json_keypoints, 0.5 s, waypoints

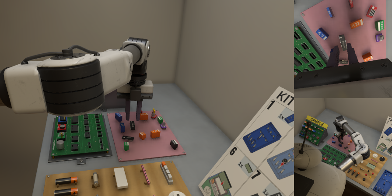R 782 108 899, -1 1 -100, 95 -31 -1, 22. Camera 496 -552 1293, 41 81 -41, 91 -42 7
{"arm": {"points": [782.4, 107.4, 1018.6, 761.5, 114.6, 898.8, 801.6, 101.5, 898.5]}}

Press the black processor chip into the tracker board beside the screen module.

{"arm": {"points": [782.7, 107.8, 1008.9, 762.5, 115.2, 889.0, 802.5, 101.7, 888.9]}}
